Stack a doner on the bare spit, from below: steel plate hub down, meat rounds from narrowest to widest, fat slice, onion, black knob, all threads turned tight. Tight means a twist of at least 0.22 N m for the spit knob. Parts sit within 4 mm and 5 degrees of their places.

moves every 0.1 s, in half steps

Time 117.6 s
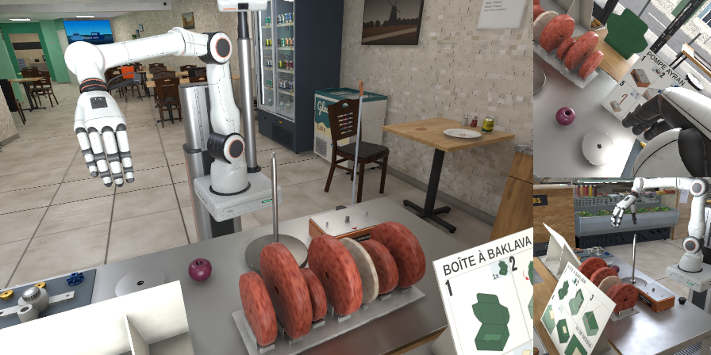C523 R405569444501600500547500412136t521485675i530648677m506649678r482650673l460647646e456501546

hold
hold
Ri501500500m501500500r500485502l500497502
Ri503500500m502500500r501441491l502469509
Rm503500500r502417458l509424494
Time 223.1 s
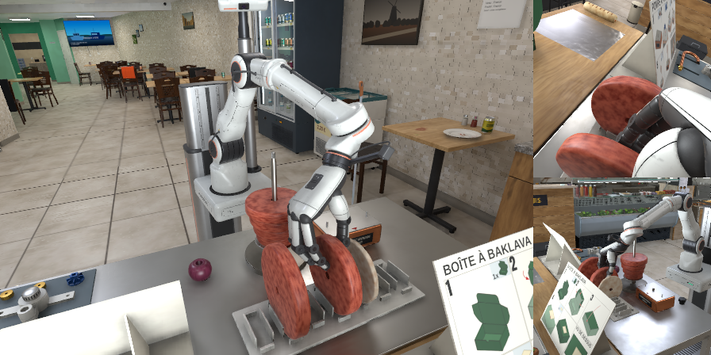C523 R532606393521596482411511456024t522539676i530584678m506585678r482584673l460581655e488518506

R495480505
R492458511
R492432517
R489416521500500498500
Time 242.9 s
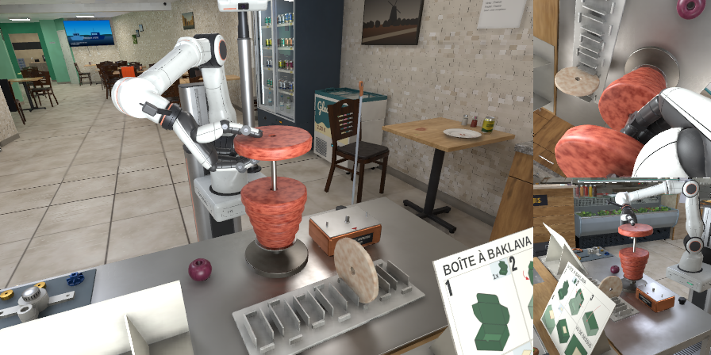C523 R494554435599495512506600497024t522545676i530590678m506589678r482588672l461587655e453503532

R500518498498498502500
R500516500
R500516502
R499516504
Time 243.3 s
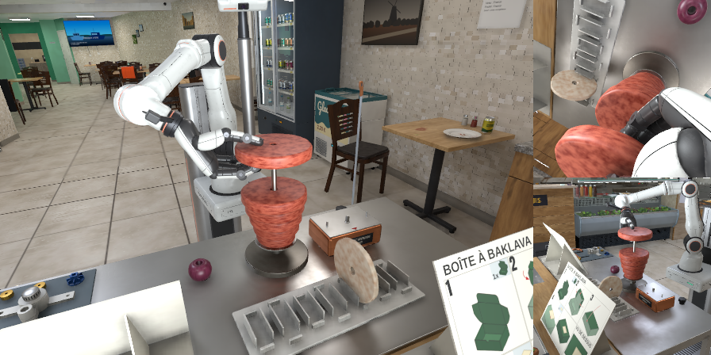C523 R494559434599496513505600496024t522545676i530590678m506589678r482588672l461587655e453503530

R500514502
R500514502
R500516502
R499516504
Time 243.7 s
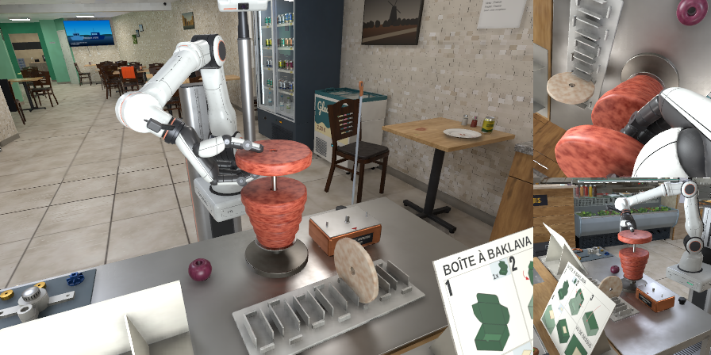C523 R494563434599496513505600496024t522545676i530590678m506589678r482588672l461587655e453503529

R500508502t499527490m501489495
hold
R500496502
hold
hold
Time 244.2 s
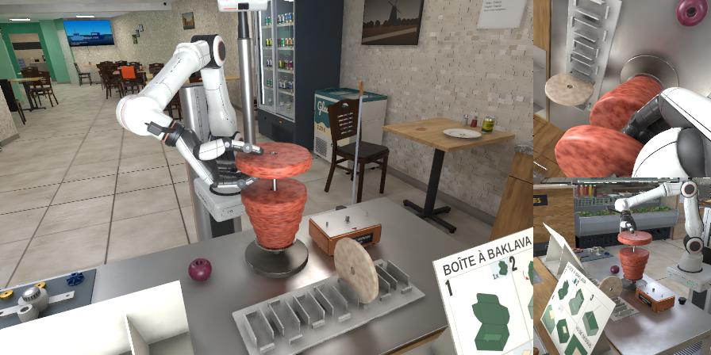C523 R494565434599496512505600496024t522545676i530590678m506589677r482588672l461587655e453504529

hold
R498500502499500504500t499514496i500492498m500494498r500499500
R494500501501502510500t500500501i500499500m500499500r500499500
R492500503500502512500t500499500i500501500m500501500r500501500l500501500
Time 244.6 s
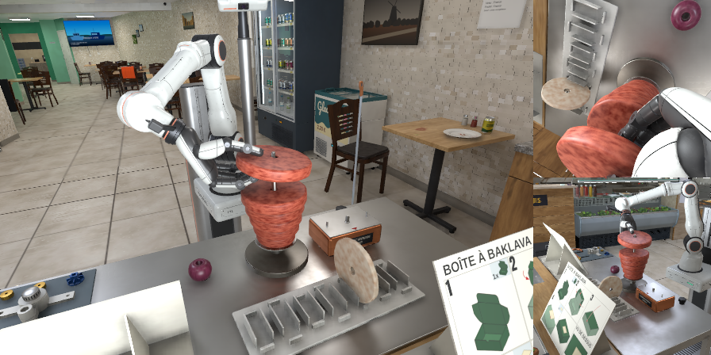C523 R493565434599501512499600496028t522543677i530592679m506591678r482589673l461587655e453503530

R492500503500500512500t500499500i500501500m500501500r500501500l500502500
R490502501502500514500t500498499i500501499m500501499r500502500l500503500
R490502501502500514500t500497499i500501499m500501499r500503500l500503500
R492502501500500512500t500491500i500507499m500507499r501506499l500511500
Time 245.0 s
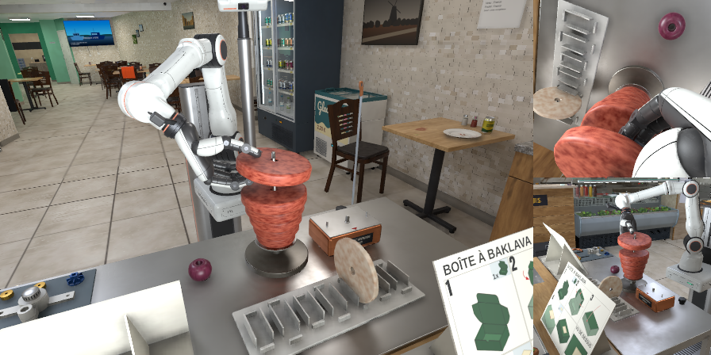C523 R491566434599511512489599496034t522540676i530596678m506595678r482593673l461591655e454503531

R492502501500500512500t500491500i500509499m500510499r501508499l501512500
R492502501500500514500i499508500m500509500r501510499l500511500
R492502501500500514500t500497500r500508500
R494500501500500514500
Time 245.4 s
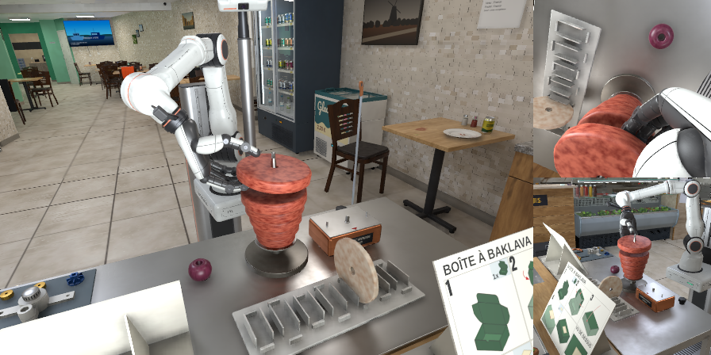C523 R490568434597521512479598496053t521532676i529607678m506606678r483606672l461605655e454503533

R492500501500500514500i500498500m500499499r500501500
R492500501500500514500i500497500m500498499r500497500
R492502501500500514500i500496500m499496499r500496500l500499499
R492506501500500514500i500495500r500496500
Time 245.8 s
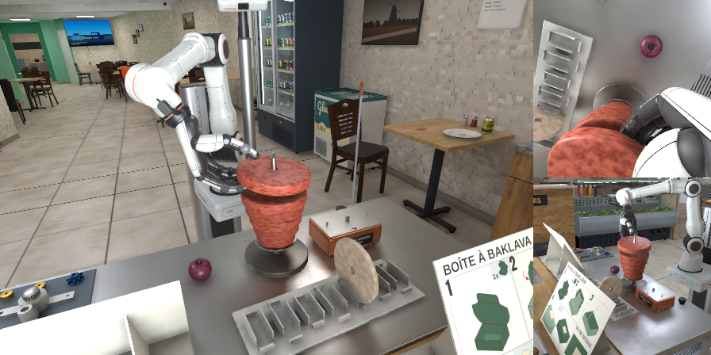C523 R488569434594531511469595496052t521532676i529605678m505605678r482604673l461604655e455503534

R490506501500500514500i501495500m500496500r500496500
R490508501498500514500m500496500l500501500
R490508501498500514500i500497499r500497500
R490508501498500514500i500497499
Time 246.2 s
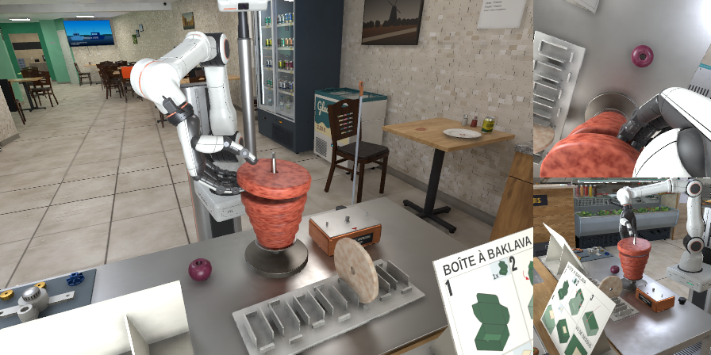C523 R486572434591541511460591495049t521532676i530602678m505602678r482602673l461605655e456502535

R488508500498500514500
R486512500501500510500m501498500
R482516500501500506500m501499500
R482520500
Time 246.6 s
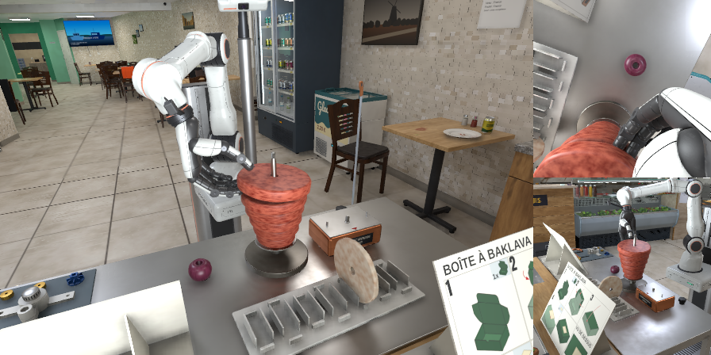C523 R483576434588546511454589495046t521532676i530599677m506599678r482600673l461605655e456502535

R482522500i500501500r499500500
R476520499i500504501m500502500r500501500
R470514500i500505501
R462502499
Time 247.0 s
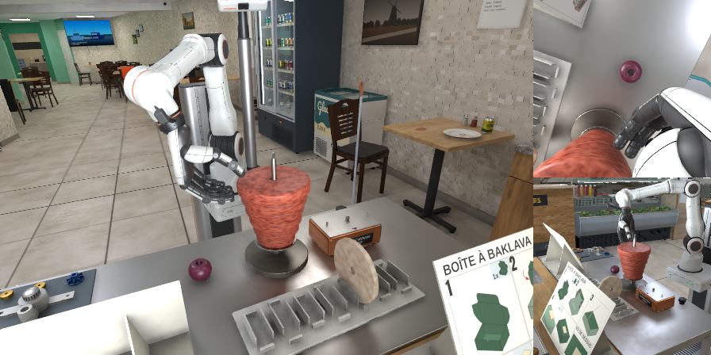C523 R477579433588546511454589495048t521532676i530602678m506601678r482601673l461605655e455503533

R460498498i500499500r500501500
R474498498
R492498499
hold
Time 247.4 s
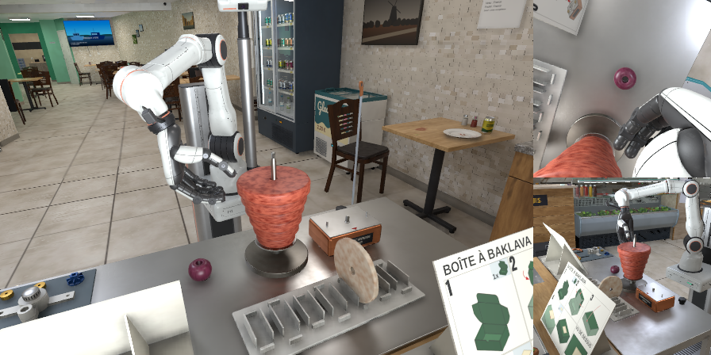C523 R472579432588546511454589495048t521532676i530601678m506601677r482602673l461605655e454503532

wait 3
R500500502
hold
R500500500
hold
hold
